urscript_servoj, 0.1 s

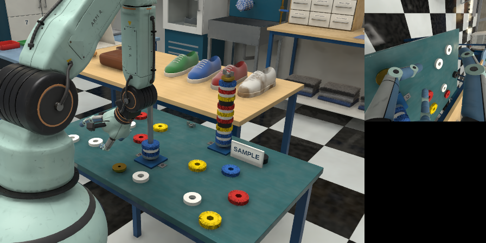R joints -8 34 139 96 40 -138, 280 211 84, -2 66 -75, 65 58 49, 94, tips 0 -15 146, 71 41 147, -59 34 147. Torso joints 279. Base. Camera -340 -626 612, 70 58 -41, 65 -76 2
servoj([-0.1446, 0.5931, 2.4179, 1.6835, 0.6979, -2.4121])
rq_move(87)
set_thumb([0.000, -0.015, 0.146])
set_index([0.071, 0.041, 0.147])
set_middle([-0.059, 0.034, 0.147])
set_torso([0.279])
set_base([0.000, 0.000, 0.0000])

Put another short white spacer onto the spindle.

servoj([-0.2978, 0.6323, 2.3816, 1.8795, 0.6837, -2.4125])
set_middle([-0.058, 0.033, 0.147])
set_base([0.000, 0.000, -0.0001])
